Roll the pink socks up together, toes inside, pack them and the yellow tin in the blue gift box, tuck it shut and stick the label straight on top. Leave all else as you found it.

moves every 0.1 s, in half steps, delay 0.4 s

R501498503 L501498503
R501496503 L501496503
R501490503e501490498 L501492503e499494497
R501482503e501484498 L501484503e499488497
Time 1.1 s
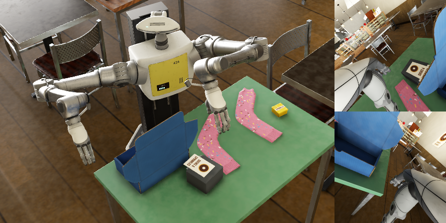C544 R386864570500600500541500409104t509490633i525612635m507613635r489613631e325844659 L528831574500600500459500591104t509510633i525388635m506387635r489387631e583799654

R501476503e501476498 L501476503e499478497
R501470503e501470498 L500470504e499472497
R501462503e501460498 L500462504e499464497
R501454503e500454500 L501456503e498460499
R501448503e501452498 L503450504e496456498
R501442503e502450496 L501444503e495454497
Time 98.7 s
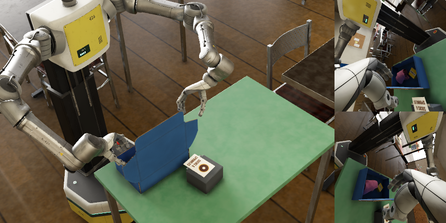C544 R436818520550586504493500600056t513515634i525587636m507587635r489587631e346732522 L505818577486586452596500472055t513485634i525413635m507413635r489413631e514762674

hold
hold
R504516506 L496516503
R507534508 L494534499
R509544509 L493544497
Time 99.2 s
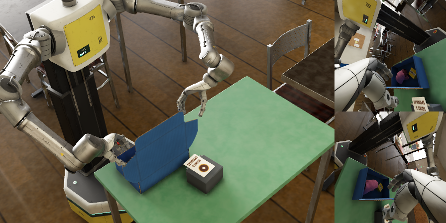C544 R436818520550587504493500600056t513515634i525587636m507587635r489588631e346732522 L505818577486586452596500472055t513485634i525413635m507413635r489413631e514762674

R509542509500500500500 L493542497
R506542510 L492542498
R506538510t500502500i500498500m500498500r500498500 L491538500500498500500t500498500i500502500m500502500r500502500e490516489
R501524512500510500500t501505501i500495500m500495500r500495500 L489524506500490500500t501495500i500505500m500505500r500505500
R495508515500520500500i500495500m500495500 L489508510501480498500
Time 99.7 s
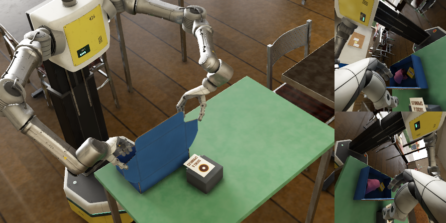C544 R438828522550587504493499600056t513515634i525587636m507587635r489587631e350737521 L504827575486586452596500472055t513485634i525413635m507413635r489413631e512767672

R491498518498528499500t501504500i500495500m500495500r500495500 L487500514501472498500t501496500i500505500m500505500r500505500
R492494521498530499500t501504500i500494500m500495500r500495500 L487496514498468499500t501496500i500505500m500505500r500505500
R495494520500534500500t501505500i500494500m500495500r500495500 L483496512497466501500i500505500m500505500r500505500
R498496519500536500500i500494500m500495500r500495500 L482498509499464502500t501496500i500505500m500505500r500505500
R501498521500536500500t501504500i500494500m500495500r500495500 L481498507500464500500t501496500i500505500m500505500r500505500e511486534
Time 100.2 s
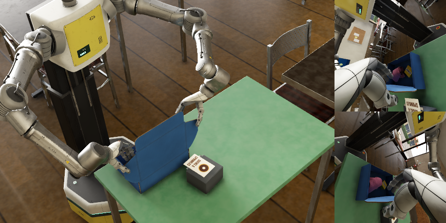C544 R438832524550587498505499600046t513519634i525582636m507582635r489583631e347739521 L502832576492587451599500484046t514480634i525418635m507418635r489418631e514769677

R501498522501536498500t500499500i500494500m500495500r499500500 L480498504498464499500t500501500i500505500m500505500r500505500e511478529
R502498523499536497500i500494500m500495500r500501500 L479496501498462499500i500505500m500505500r500501500
R505498522498536499500i500494500m500495500 L478498501497462501500i500505500m500505500r499499500
R507496523500536500500i500494500m500495500 L478498499497464501500i500505500m500505500
R509496524500534500500i500494500m500495500 L478498499498466499500i500505500m500505500
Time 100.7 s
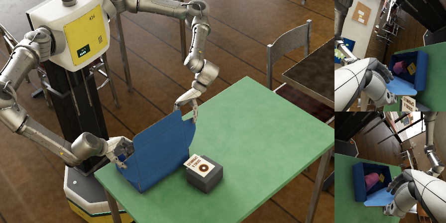C544 R438832527546587483535500594034t514523635i525572636m507574635r489576631e338737522 L498832577508587451599499516035t514478634i525426635m507426635r489425631e517766688

R510498525501532498500i500494500m500495500 L479498497500468500500i500505500m500505500
R512498521499530497500i500494500m500495500 L478498496500470500500i500505500m500505500
R511498519498528499500i500493500m500495500 L480498495497472501500i500506500m500505500
R512498517500526500500i500493500m500495500 L483498494498474499500i500506500m500505500
R512498517500522500500m500495500 L487500494498478499500i500506500m500505500
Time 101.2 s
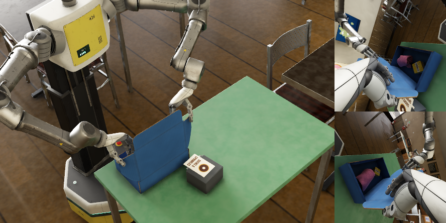C544 R439832531539587470562500578030t513518635i525563636m507566635r489577631e334738522 L494832577523587456589499545033t513482634i525433636m507434635r489425631e518760691

R513498515498518499500m500495500 L489500495498480499500i500506500m500505500
R510498511498514499500t501505500i500498499m500497500 L491498496498484499500i500505500m500505500
R507498508500512500500t502518497i498491497m500498498r500498500 L495498497498488499500t502483497i499506497m500502498r500501500
R504498506t503531492i496485493m500495496r500497499 Lt503469493i497512493m499505496r500503500
Rt504539487i495482491m499493495r500495499 Lt504461488i497515491m499506495r500504499
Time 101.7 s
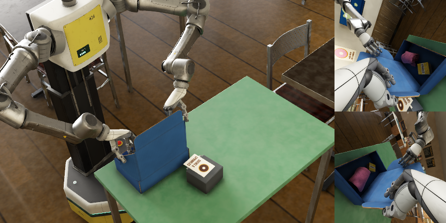C544 R441832534531587462577500563022t513518635i525555636m507558636r489577631e335740522 L491832575531587462578500563025t513483634i525442636m507442635r488425631e517768692

Rt503530489r500496499 Lt503468489r500504499
Rt503529489m499494498r500497500 L497498501t502475491i499512495m500506498r500504499
Rt502528490i495487493m500493499r500497500 Lt502476491i501513495m500506499
Rt502528490i495486492m500492498 Lt502475491i500515494m500507499
Rt502529489i495485491m500491497r500497500 Lt502472489i497517492m500509497r500502500
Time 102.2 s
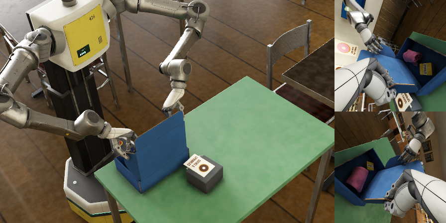C544 R442832535529587460581500559000t516533632i524545632m506552632r489573630e336740522 L490832575533587463574500567000t516465632i519452631m506448632r488429630e517772692

R503500504t502527490i495487492 L500500500t502470488m499509497
R509498509t501522493i496490495m500493498 L494502495t503469487i496515492
R515500516498500499500t502525491i496488494m499492497r500498500 L486502491t503468487i496513493r500502500
R510504520495502496500t502529489i495486492m499492496r500498500 L483506499497498496500t503467487
R499506522491504491500t503531488i495485492r500497500 L485508508491496491500t503467486i496514492
